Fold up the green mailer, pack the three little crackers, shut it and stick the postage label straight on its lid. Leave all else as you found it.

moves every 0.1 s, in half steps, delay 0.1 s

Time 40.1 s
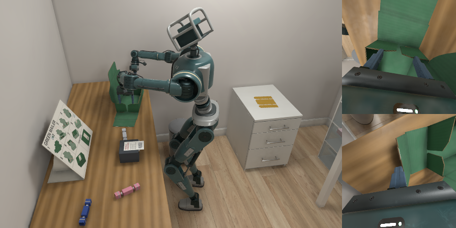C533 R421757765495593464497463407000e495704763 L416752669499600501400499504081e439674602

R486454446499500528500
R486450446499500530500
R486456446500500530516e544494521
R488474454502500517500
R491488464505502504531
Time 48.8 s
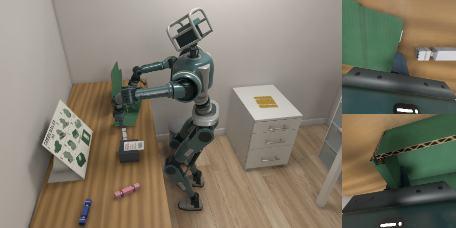C533 R417770730471596502496500400009e501715761 L413770624500600507496507400000e442676564

L500452534549502498500
L501454547546500500500
L501464556531500506500
L502474561512502514500e493486516
L500468562504502523500e487468526
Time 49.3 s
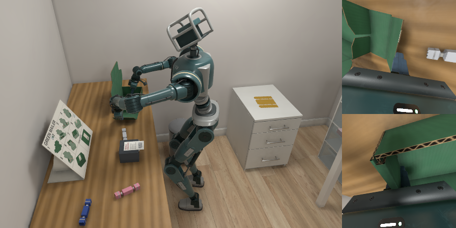C533 R417770730471596502496501400009e501715761 L413758632499591542496541409000e448678551

L499452560502500529500e488460527
L499448560503500530500e489458529
L498454558501500527516
L498472549494500517500
L498486538488498507531
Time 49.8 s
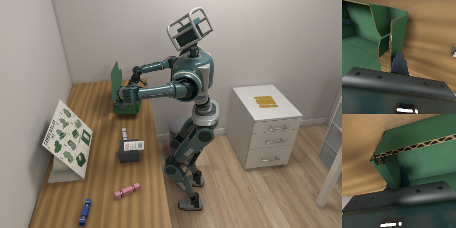C533 R417770730471596502496501400009e501715761 L413747647477587543485541410000e445669558

L499494535488496502500
L499496535490496499530
L499500535492498498500
L500502537493498499527
L500504537e492496543
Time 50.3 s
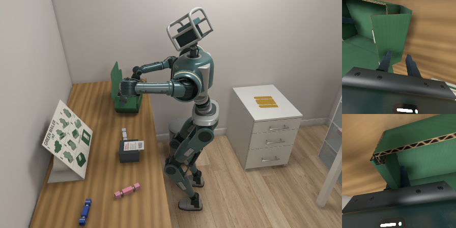C533 R417770730471596502496501400009e501715761 L413744657474590534487531406043e441666571

L499508539500500500521e493500538
L500516546504502500500
L499524553506504499500
L500536557
L501544556
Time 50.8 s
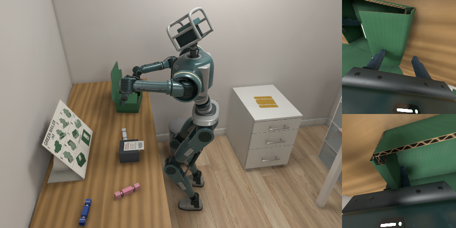C533 R417770730471596502496501400009e501715761 L413747668473590535486533406074e439668581

L501532538500500500500
hold
hold
hold
L501516497479494500495e503486542
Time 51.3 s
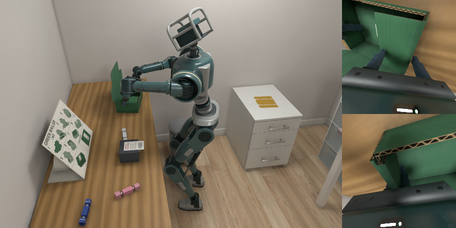C533 R417770730471596502496501400009e501715761 L413753676474590536486533407074e438673589

L504528495460488502483e507484578
L503530494458488503500
L502534487466490500480
L501542486477492499500
L501550486487496501490
